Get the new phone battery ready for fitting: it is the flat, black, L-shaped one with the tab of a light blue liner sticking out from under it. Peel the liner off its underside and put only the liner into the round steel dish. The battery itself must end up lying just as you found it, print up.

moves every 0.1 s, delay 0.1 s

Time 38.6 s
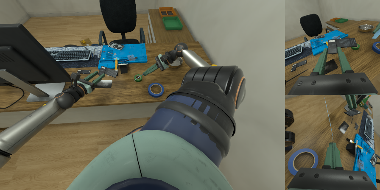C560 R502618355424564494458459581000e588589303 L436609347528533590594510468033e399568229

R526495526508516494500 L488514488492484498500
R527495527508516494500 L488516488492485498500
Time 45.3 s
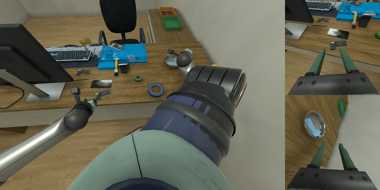C560 R569608388538547580539414533044e568611280 L426621314471566570593501537049e395571220

hold
hold
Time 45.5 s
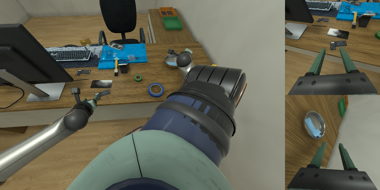C560 R569608388538547580539414533044e568611280 L426621314471566570593501537049e395571220

done
